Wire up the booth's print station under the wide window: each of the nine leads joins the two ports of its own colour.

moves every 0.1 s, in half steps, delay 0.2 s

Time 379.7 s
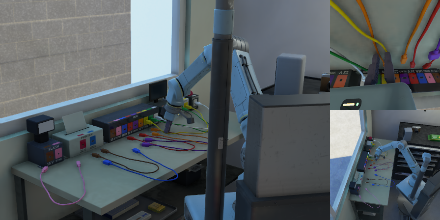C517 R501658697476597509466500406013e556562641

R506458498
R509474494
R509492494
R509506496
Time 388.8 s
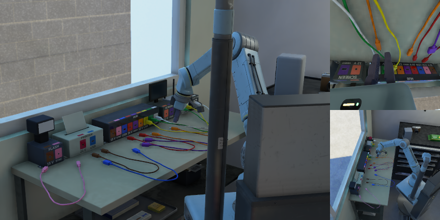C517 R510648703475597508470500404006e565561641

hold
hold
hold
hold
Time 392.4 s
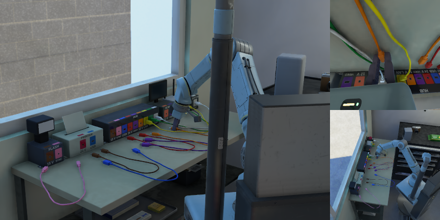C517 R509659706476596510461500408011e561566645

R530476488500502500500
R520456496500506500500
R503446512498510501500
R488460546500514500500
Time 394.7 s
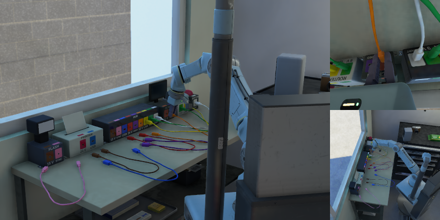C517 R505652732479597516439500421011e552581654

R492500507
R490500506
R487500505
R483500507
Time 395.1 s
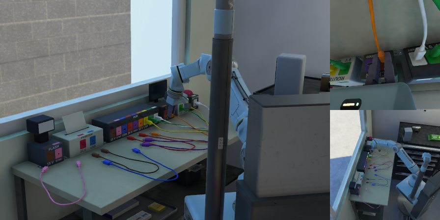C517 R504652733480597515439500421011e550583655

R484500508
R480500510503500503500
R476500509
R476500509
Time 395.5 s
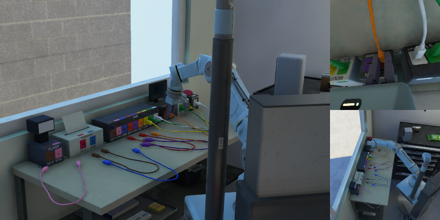C517 R503652734481597515438500421011e549584655

hold
R481500505
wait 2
R493500503
R500500500
R502500499
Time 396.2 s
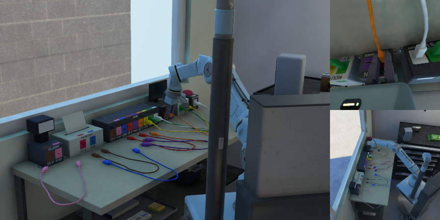C517 R503652734481597516438500422011e548585655

hold
hold
R499500498498500501510
R497500497498500501505
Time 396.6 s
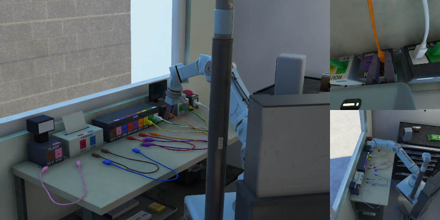C517 R503652734479596517438500421011e549583655

R497500499
hold
hold
hold
hold
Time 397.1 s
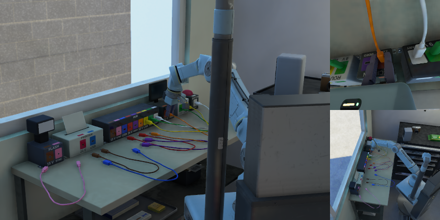C517 R502652734479596516438499421016e549584655

hold
R502480499
R503464497
R501468487500498500500
R496486474500496500503
R486492448500492500500
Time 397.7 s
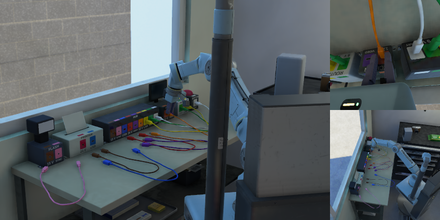C517 R503648734479596516438500421016e550582654

R478494421500490500500
R473498403500486500500
R471502400500484500500e508442456
R469502398499484498500e507450457
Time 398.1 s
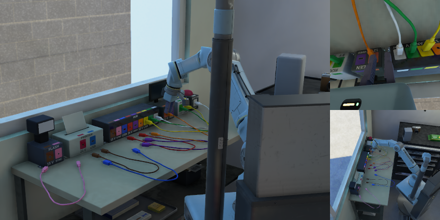C517 R500645723478596515443500418019e551572648

R469504398499486498500e500454455
R472508406498488501500e495462459
R478510421498488501500e494472468
R483510445e494484479
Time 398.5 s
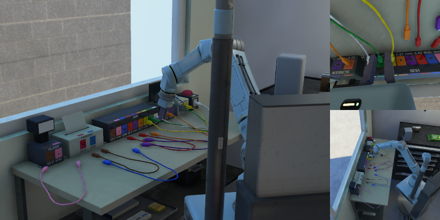C517 R494646700477597513452500412019e552560638

R489508468500496500500
R497504486
hold
hold
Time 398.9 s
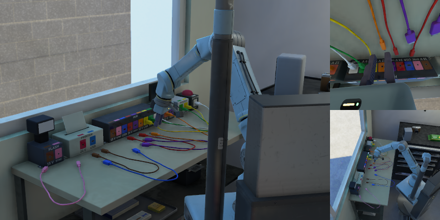C517 R490648687476596511458500409019e551556633

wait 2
R491514506
R484528508
R485540506499502498500
R494542502
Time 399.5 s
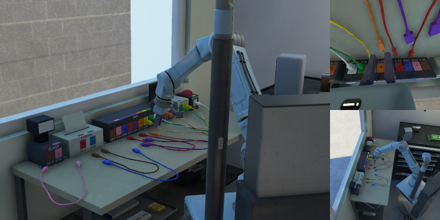C517 R490649687476596511458500409019e550557633

R498534501500500500500
R500522500
R499510498
hold
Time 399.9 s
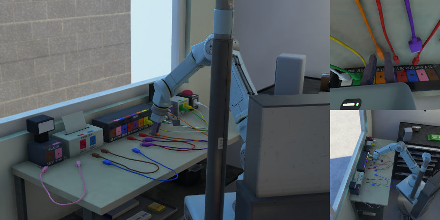C517 R488658688477597511457500410019e547561637

R500500500
hold
R500500500500500500480
R501500502
R501500504
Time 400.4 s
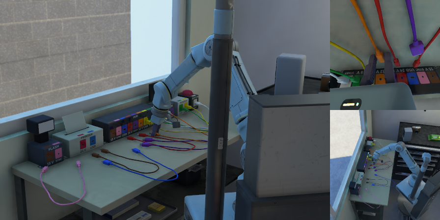C517 R488659688477597511457500410019e547561637

hold
hold
hold
R502488499
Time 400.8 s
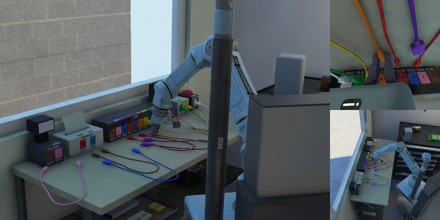C517 R488659689477597511457500410011e547562638

R504472499500502500500
R504456500500506500500
R498450507500512500500
R477460524500518500500
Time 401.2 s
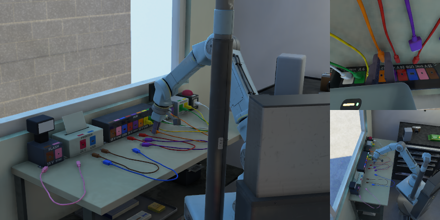C517 R488655688477597511456500410011e548560636

R459480538500524500500
R459504538500522500500
R470514529500518500500
R485518517500510500500
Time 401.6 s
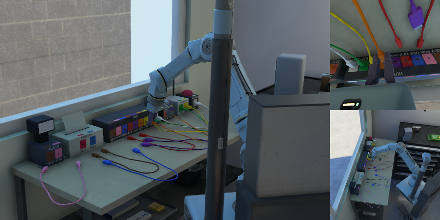C517 R483648694478597514444499417011e544560634

R494516507500504500500
R499508503
R495504504
R496500501
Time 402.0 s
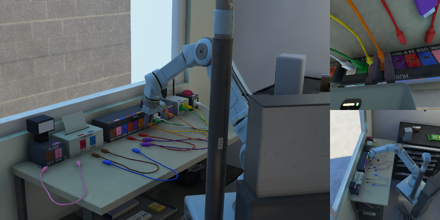C517 R480652697480597515438499421011e539564637

hold
hold
hold
hold
R498500501500502500500
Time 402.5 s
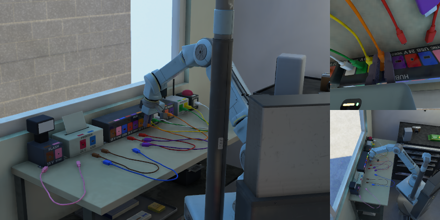C517 R479652697480597515438499421011e539565637

R495500504
R493500505
R493500505
R491500506
R492500507
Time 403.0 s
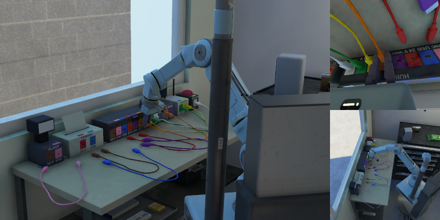C517 R478652698480597516438499422011e538565637

R491500506
R490500506
R488500507
R486500508
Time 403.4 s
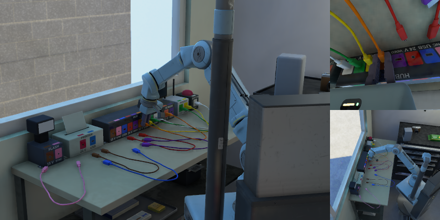C517 R477652699480597515437499422011e537567638

R484500508
R482500509
R484498508
hold
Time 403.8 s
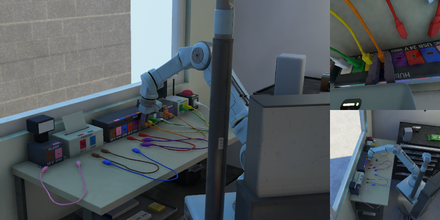C517 R476652700481597515437499422011e536568638

hold
R493500503
R500500500
R502500499
R502500499501500502500
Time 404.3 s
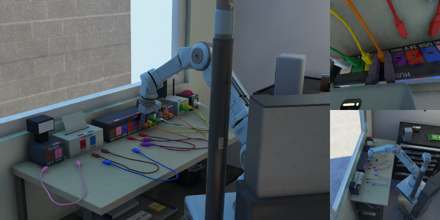C517 R476652700481597515437499422011e535568638

hold
hold
R499500498500500500510
R497500499500500500505
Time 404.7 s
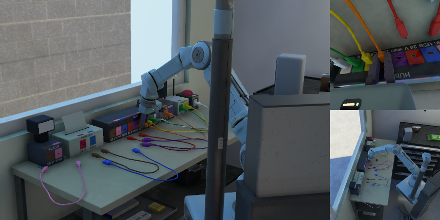C517 R476652700479597516437499422011e536567638

hold
hold
hold
hold
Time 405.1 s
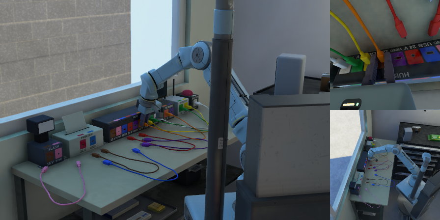C517 R475652700479597516437499422016e536567638

hold
R502482499
R504464499
R507466502
R511482506
R520488514
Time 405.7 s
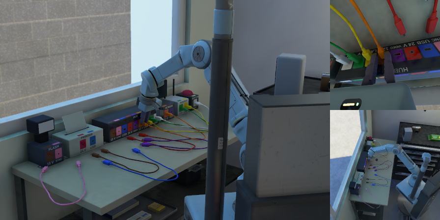C517 R476648700479597516437499422016e537566637

R528486517500500500505
R526488516
R518492512
hold
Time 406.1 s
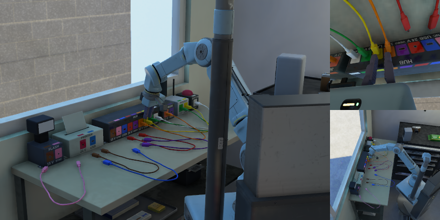C517 R480644702479597516437499422018e540564637

R501500504
hold
hold
hold
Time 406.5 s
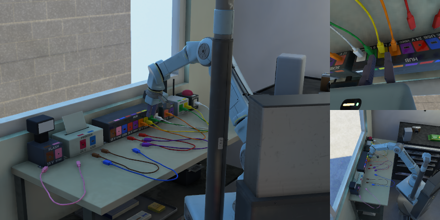C517 R482643704479597516437499422021e541564638

R496512501
R493524503
R493532505498502501500
R493530505
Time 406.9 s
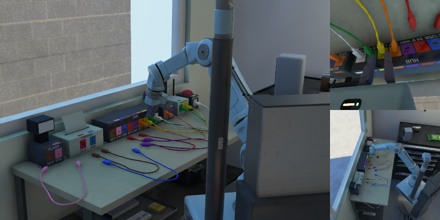C517 R482645704479597516437499422021e541565638

R495526504
R494520502
R498512501
hold
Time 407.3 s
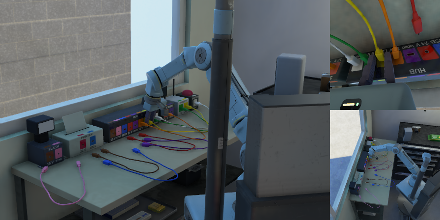C517 R480651705479597515437499423021e539568641

hold
hold
R501500502500500500479
R501500504
R501500504
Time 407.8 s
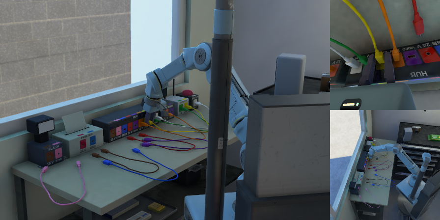C517 R480652705479597515437499423021e539569641

hold
R500500500
R500500500
hold
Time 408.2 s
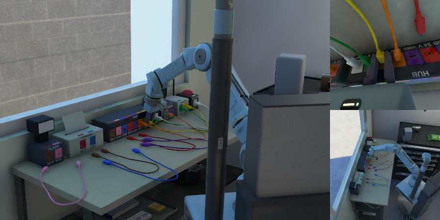C517 R481652706479597515437499423014e539569641

hold
R497498499499496496500
R497498499497494493500
R494498500498496494500
R491498504
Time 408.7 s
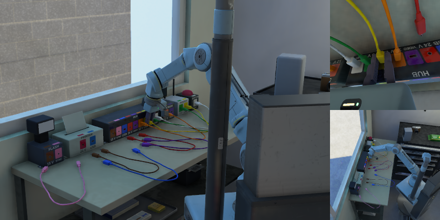C517 R481652706480597515437499422014e539570642

R487500505
R485500506
R482500509
R478498511
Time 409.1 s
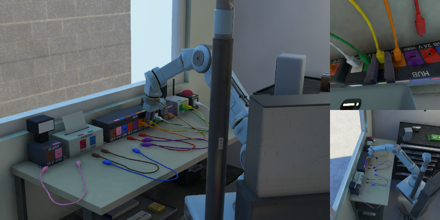C517 R481652706484598513438500422014e537571642

hold
hold
R476498509
R474498510
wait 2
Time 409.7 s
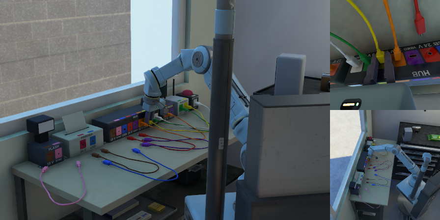C517 R481652706484598512437499422014e536572642

R470498512
R468498512
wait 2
R465498514
hold
R463498515
hold
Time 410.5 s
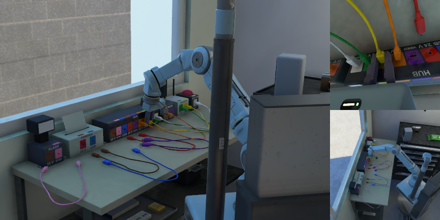C517 R481652706485598511437499422014e536573642

hold
R483500507
R500500500
R503500497
hold
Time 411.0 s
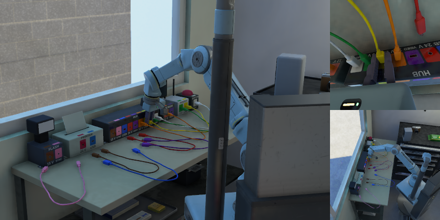C517 R481652706484598513438500422014e536572642

hold
R499500496500500500510
R497500497500500500505
hold
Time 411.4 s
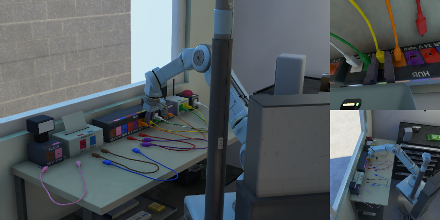C517 R481652706482597514439500421014e538571642

hold
hold
hold
hold
R502480499
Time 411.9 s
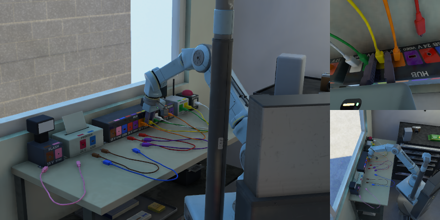C517 R480652706482597514438500421019e537571642

R503464497
R505468490500496500500
R503484481500490500508
R506492461501482502500
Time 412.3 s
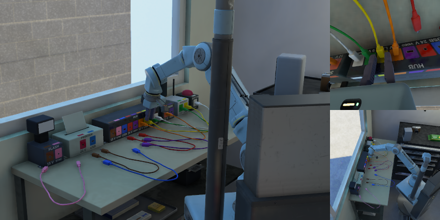C517 R481647705482597514439500421019e538569640

R507496441501472502500
R507498431501466502500
R505502425501464502500
R504502423501462502500
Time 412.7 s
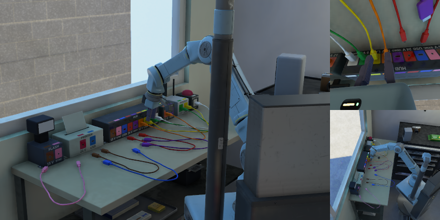C517 R482646696479597511452500412027e542563637

R506502427499464503500
R506506429499466503500
R507510435501472502500
R504510451501480502500
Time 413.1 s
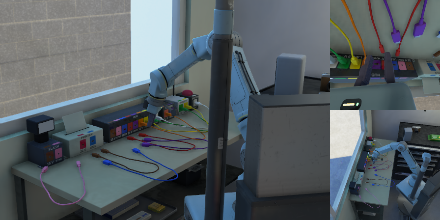C517 R484646679475597505478500402027e549556632

R503508469498488501500
R501506487
R500502496500498500500
hold
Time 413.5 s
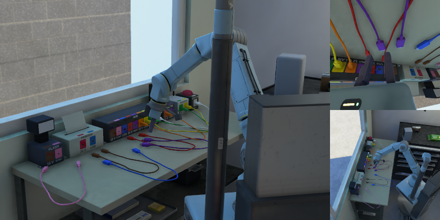C517 R485648670474597502492500400027e552553629

hold
hold
R496514501
R494530502
R496542500
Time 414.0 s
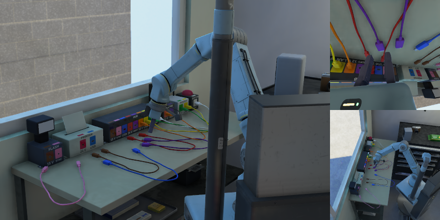C517 R485648670474597502492500400027e552553629

R497542499500502500500
R498532501
R500520500
R500508500
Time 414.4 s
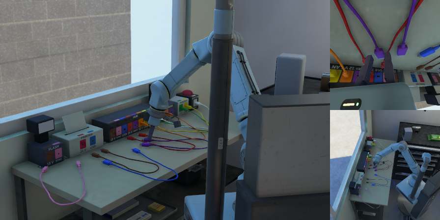C517 R484656670474597502492500400027e549556633

hold
R500502500
hold
R500502500500500500473
hold
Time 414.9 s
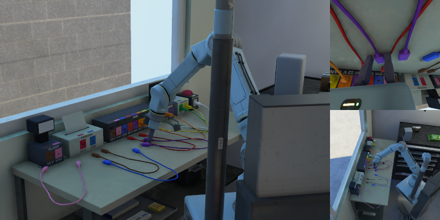C517 R484659670474597502491500400027e548557634

R501502502
hold
hold
hold
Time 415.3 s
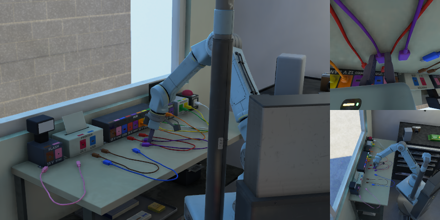C517 R484659670474597502491500400019e548557634

hold
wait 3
R503486501500504500500
R507468502500508500500
R510450503500510500500
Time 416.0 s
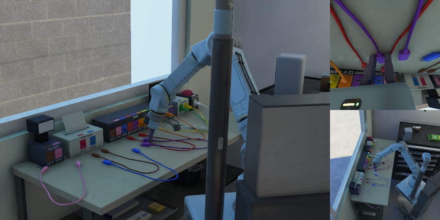C517 R484659670474597502491500400019e548557634

R512448508500512500500
R519464533500514500500
R531484563500516500500
R539498588500518500500
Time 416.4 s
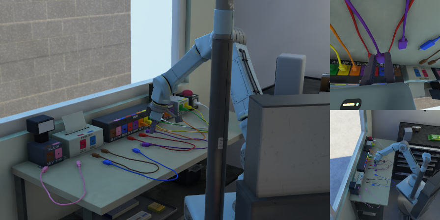C517 R486649672474597505483500402019e551553629

R543500599500518500500
R545500603500518500500
R545500603500520500500
R546500602502520499500
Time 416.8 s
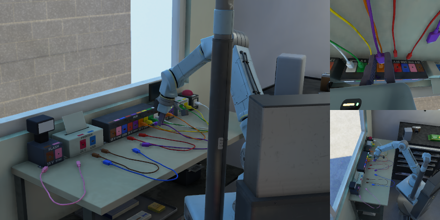C517 R495648691475597508470500405019e554556634

R545500603502518499500
R545500605500520500500
R545500603500520500500
R543500599502518499500
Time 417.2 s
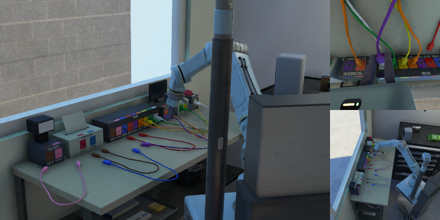C517 R504647714477597511456500410019e557565644

R537500589502518499500
R524508561500514500500
R511516534500510500500
R503518514500508500500
